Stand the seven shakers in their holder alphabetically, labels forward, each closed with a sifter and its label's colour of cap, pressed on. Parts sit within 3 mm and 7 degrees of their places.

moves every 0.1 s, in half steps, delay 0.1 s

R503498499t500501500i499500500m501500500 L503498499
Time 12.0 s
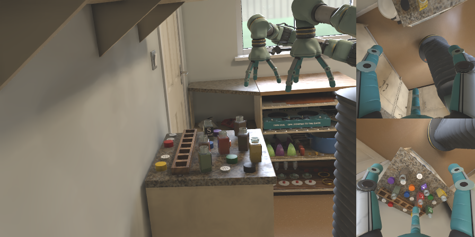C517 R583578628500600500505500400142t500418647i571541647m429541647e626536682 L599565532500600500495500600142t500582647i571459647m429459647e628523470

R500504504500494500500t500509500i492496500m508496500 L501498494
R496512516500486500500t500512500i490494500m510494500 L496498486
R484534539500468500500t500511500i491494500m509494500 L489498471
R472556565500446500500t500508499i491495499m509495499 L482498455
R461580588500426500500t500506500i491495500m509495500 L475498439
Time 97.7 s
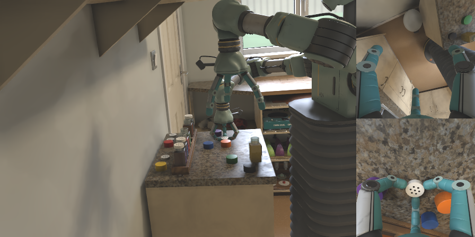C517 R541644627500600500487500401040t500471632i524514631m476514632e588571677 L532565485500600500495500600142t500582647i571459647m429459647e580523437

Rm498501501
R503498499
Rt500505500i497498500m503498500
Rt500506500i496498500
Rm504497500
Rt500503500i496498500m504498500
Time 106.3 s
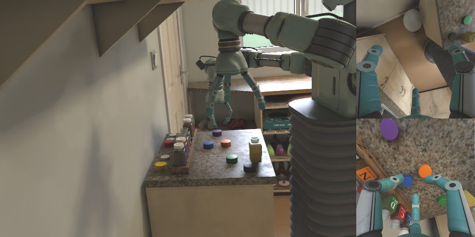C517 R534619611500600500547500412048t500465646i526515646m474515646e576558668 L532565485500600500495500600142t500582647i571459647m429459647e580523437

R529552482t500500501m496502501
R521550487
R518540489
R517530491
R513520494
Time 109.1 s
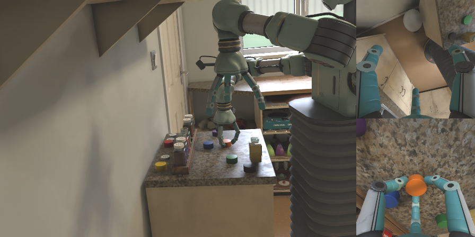C517 R539639608500600500547500412038t500474646i524514646m477514646e576569668 L532565485500600500495500600142t500582647i571459647m429459647e580523436

R488472509
R467444521
R436408539500500500500
R406382559
R382366573
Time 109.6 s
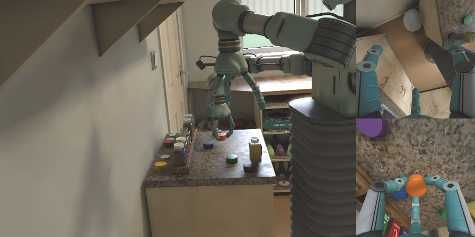C517 R528624615500600500547500412038t500474646i524514646m477514646e575562668 L532565485500600500495500600142t500582647i571459647m429459647e580523436

R371366581
R371396581
R378432576
R405480561
R433510545
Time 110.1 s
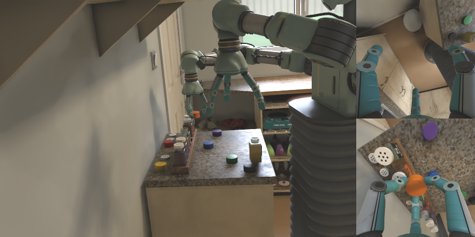C517 R502608630501600499547499412038t500474646i524514646m477514646e568550659 L532565485500600500495500600142t500582647i571459647m429459647e580523436

R467520525
R487514511
hold
hold
R504498498
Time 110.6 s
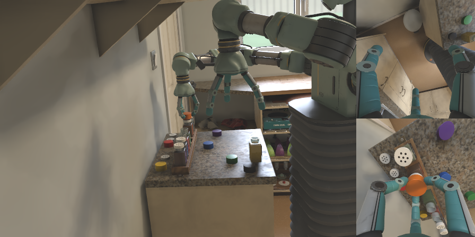C517 R499610633500600500547500412038t500474646i524514646m477514646e566551657 L532565485500600500495500600142t500582647i571459647m429459647e580523436

hold
R503500499
R503502499
R503506499
R503508499
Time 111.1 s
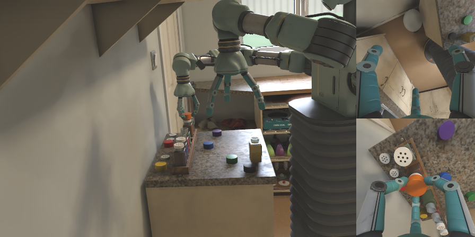C517 R499611633500600500547500412038t500474646i524514646m477514646e566552657 L532565485500600500495500600142t500582647i571459647m429459647e580523436

R503512499
R503512499
R503512499
R503512499i469480480m531482480
R503512499
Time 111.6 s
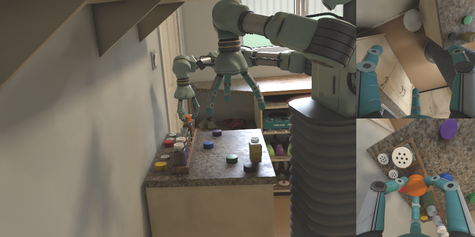C517 R499614633500600500547500412038t500474646i524514646m477514646e566553657 L532565485500600500495500600142t500582647i571459647m429459647e580523436

R503512499
R503512499
R503512499
R503512499
R504512498
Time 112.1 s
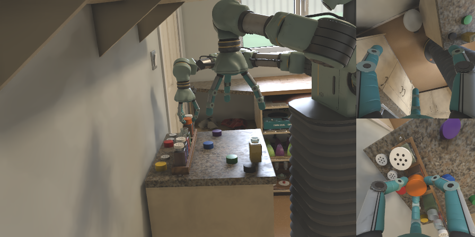C517 R499617633500600500547500412038t500474646i524514646m478514646e566555657 L532565485500600500495500600142t500582647i571459647m429459647e580523436

R503516499
R503520499
R503524499
R503528499t500525488i469482481m529482482
R503530499
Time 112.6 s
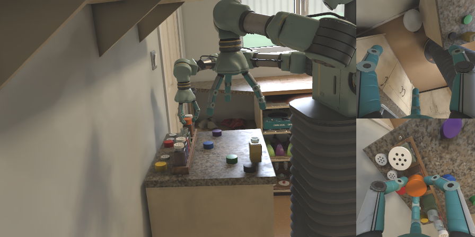C517 R499617632499600500547501411037t500474646i524513645m478513645e565556657 L532565485500600500495500600142t500582647i571459647m429459647e580523436

R500500500500500500500
R502498501
hold
hold
R504500500500500500500
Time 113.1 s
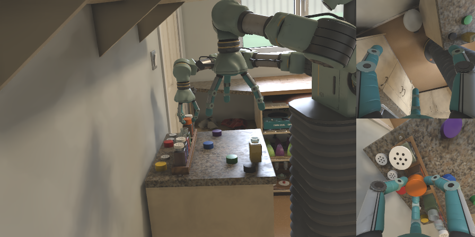C517 R498617632499600500547500412038t500473646i524514645m478513645e565555657 L531565485500600500495500600142t500582647i571459647m429459647e580523437

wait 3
Rt500521491i474485487m525485487
Rt500508497i489494496m510494496
Rt500499500i500500501m499500500
R503500499501500498500t500498500i501501500m499501500
Rt500497500i502501500m498501500
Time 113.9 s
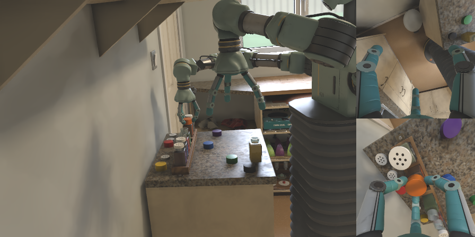C517 R499617633500600500547500412042t500471646i526515646m476514646e565555657 L532565485500600500495500600142t500582647i571459647m429459647e580523436

Rt500496500i503501499m497501500
Ri503501500m497501500
Ri502501500
Rt500499500m498502500
Rt500498500m498502500
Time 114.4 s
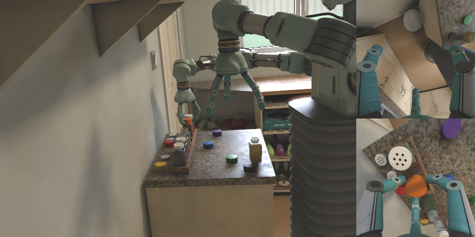C517 R499618633500600500547500412049t500467646i529516646m473516646e565555657 L532565485500600500495500600142t500582647i571459647m429459647e580523436

Ri501501501m498501501
R503496499m498501501
R503494499
R503478499
R506458501t500499501
R518436505
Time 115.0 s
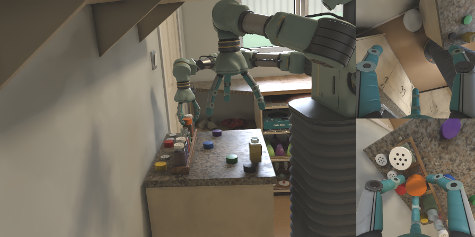C517 R499615633500600500547500412053t500465646i530517647m470517647e565554657 L532565485500600500495500600142t500582647i571459647m429459647e580523436

R537430512
R568462523
R597510532
R621562542
R630592547
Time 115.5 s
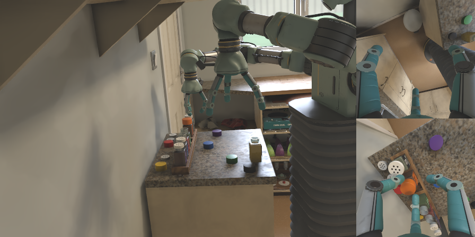C517 R513611638500600501547501412054t500465647i530517647m470517647e577552669 L532565485500600500495500600142t500582647i571459647m429459647e580523436

R623604543
R605600537
R574580524
R546556512
R521530503
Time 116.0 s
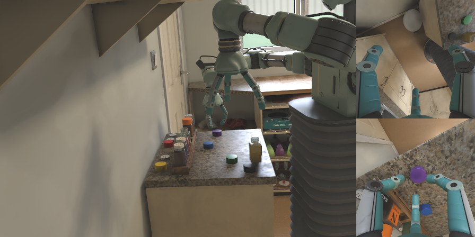C517 R533631646500600500547500411054t500465647i530517647m470517647e593562681 L532565485500600500495500600142t500582647i571459647m429459647e580523436

hold
hold
hold
R504506500t500502500i499500500m501499500
R504518500499500502500
R503532499
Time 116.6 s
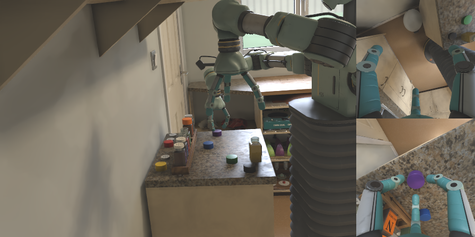C517 R534634646500600500547500412052t500466647i529517647m471517647e594563681 L532565485500600500495500600142t500582647i571459647m429459647e580523436

R501536498
R501526498500500500500
hold
hold
hold
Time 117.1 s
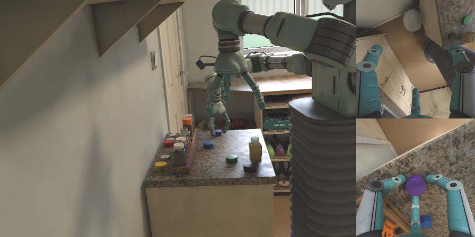C517 R534639646500600500547500412051t500467647i529517647m471517647e594565681 L532565485500600500495500600142t500582647i571459647m429459647e580523436

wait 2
Rt500506500i496497500m505497500
hold
Rt500506500i496497500
Rt500505500i495498500m505497500
Rt500506498i493496498m507496498
Rt500516493i480489491m520489490
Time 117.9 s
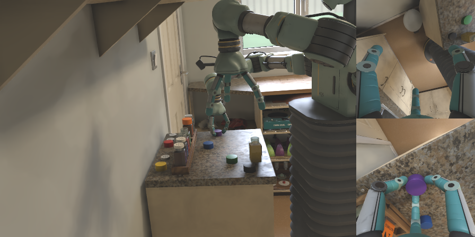C517 R534639646500600500547500412041t500472647i526515647m475514647e594565681 L532565485500600500495500600142t500582647i571459647m429459647e580523436

Rt500525487i470482481m530483481
Rt500526487i468481480m532481479
R500486493i468482480
R493468480
R481438457
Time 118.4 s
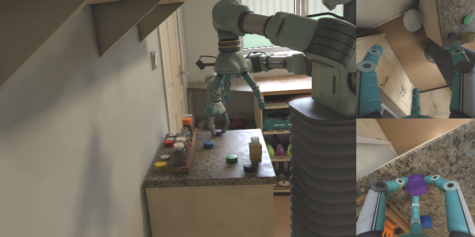C517 R533638646500600500547500412038t500475646i525514646m477514646e593565681 L532565485500600500495500600142t500582647i571459647m429459647e580523436

R467408428
R454386402
R446378384e408446436
R441382374e399440419
R438394370
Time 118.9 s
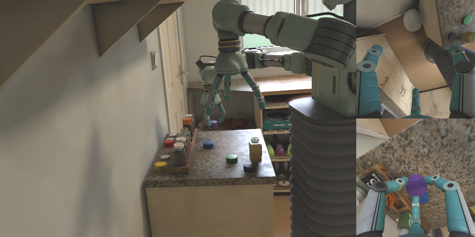C517 R524616626500600500547500412038t500475646i525514646m477514646e579556671 L532565485500600500495500600142t500582647i571459647m429459647e580523436

R438418367
R437448365
R435476364
R435492364
R437498365
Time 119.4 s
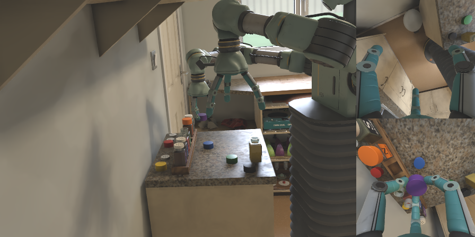C517 R512605600500600500547500412038t500475646i525514646m477514646e560549648 L532565485500600500495500600142t500582647i571459647m429459647e580523436

R437498365
R437500365
R436504367i467483480m532482480
R438510370
R442518379
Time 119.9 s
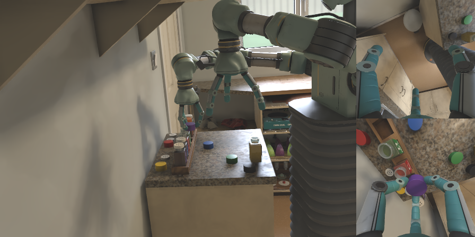C517 R498606571501600500547500412038t500475646i524514646m477514646e548549617 L532565485500600500495500600142t500582647i571459647m429459647e580523436

R454520400
R469518429
R482510460
R493504484
hold
